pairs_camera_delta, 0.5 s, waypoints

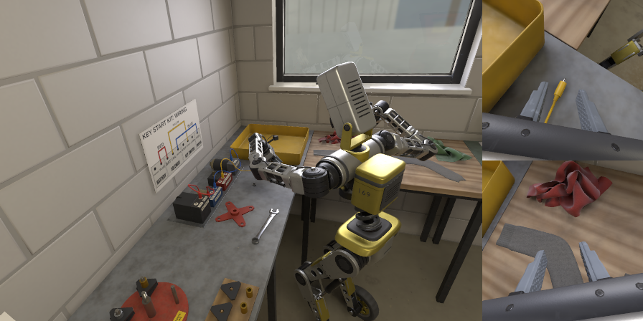R 688 -177 1563, -9 43 90, 96 -19 19, 50. L 221 17 1532, 70 62 36, 2 49 -87, 43. Base. Camera 839, -8 -87 -49

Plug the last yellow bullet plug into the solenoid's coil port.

R: position x=+0 y=+0 z=+0 | L: position x=+16 y=+31 z=+19 rotation rx=+0.0 ry=+0.0 rz=+0.1 grip=-13 | base forward=+0 left=+0 turn_left=+0.0
